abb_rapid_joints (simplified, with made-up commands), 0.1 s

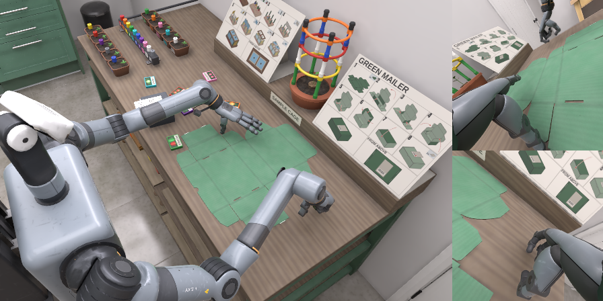R joints 44 14 -16 70 17 -81 21, 711 -168 832, -15 0 -99, 99 3 -15, 22, tips 17 20 107, 26 73 109, 6 44 75, -13 40 67. L joints 33 39 -12 77 74 -65 -41, 685 269 824, 13 -17 -98, -65 73 -21, 96, tips 16 9 123, 33 -143 96, 6 -153 102, -22 -144 97. Torso joints 590. Base. Camera 144 -531 1819, 35 56 -75, 86 -51 2
T_ROB_R: MoveAbsJ [44.4,14.1,-16.1,69.8,17.2,-80.8,21.5], v10, fine, tool0;
T_ROB_R: g_MoveTo 22.4;
T_ROB_R: Set_thumb [17.2,19.7,107.4];
T_ROB_R: Set_index [26.4,73.2,109.0];
T_ROB_R: Set_middle [5.6,44.1,75.0];
T_ROB_R: Set_ring [-13.1,40.1,66.7];
T_ROB_L: MoveAbsJ [33.0,38.6,-11.9,76.7,74.0,-64.8,-40.7], v10, fine, tool0;
T_ROB_L: g_MoveTo 96.0;
T_ROB_L: Set_thumb [16.1,8.7,122.9];
T_ROB_L: Set_index [33.4,-143.1,96.3];
T_ROB_L: Set_middle [5.6,-152.7,101.5];
T_ROB_L: Set_ring [-21.9,-144.5,97.0];
Set_torso [590.1];
Set_base [0.0,0.0,0.0];

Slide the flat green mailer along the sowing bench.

T_ROB_R: MoveAbsJ [44.1,14.1,-16.1,70.1,17.1,-80.9,21.4], v20, fine, tool0;
T_ROB_R: g_MoveTo 22.0;
T_ROB_R: Set_thumb [17.3,19.6,107.4];
T_ROB_R: Set_index [26.3,73.3,108.9];
T_ROB_R: Set_middle [5.6,44.2,75.0];
T_ROB_R: Set_ring [-13.1,40.1,66.0];
T_ROB_L: MoveAbsJ [33.0,36.7,-13.8,78.7,71.4,-63.3,-37.4], v150, fine, tool0;
T_ROB_L: Set_thumb [16.9,10.7,122.6];
T_ROB_L: Set_index [33.5,-143.1,96.3];
T_ROB_L: Set_ring [-22.0,-144.4,97.1];
